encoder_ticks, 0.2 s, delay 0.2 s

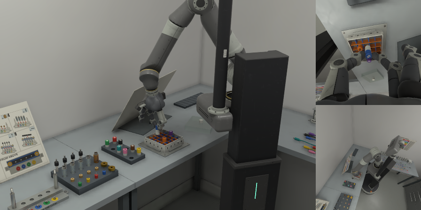R joints -84 26 -14 128 -15 40 46, 222 341 121, 10 -17 -98, 95 32 4, 15, tips 0 -20 175, 30 99 174, 0 18 178, -30 95 176. Torso joints 857. Camera -1583 871 976, 89 -26 -37, -28 -96 1
1094,2341,1887,3509,1875,2497,2576,15,0,-20,175,30,99,174,0,18,178,-30,95,176,857

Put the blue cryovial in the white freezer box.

1104,2295,1866,3638,1839,2383,2509,1,0,-13,173,30,94,177,0,7,174,-30,95,176,857
